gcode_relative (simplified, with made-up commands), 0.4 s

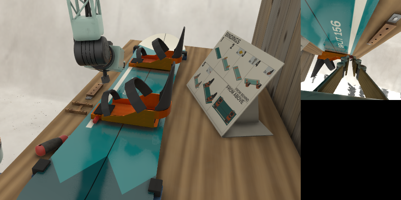R 293 -561 77, 89 -1 -45, 0 100 -3, 12. Base. Camera -770 -818 483, 89 9 -46, 14 -99 7

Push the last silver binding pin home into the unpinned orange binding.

G91 G1 X57.7 Y-14.4 Z-30.4 A1.5 B0.0 C-0.2 S0.0
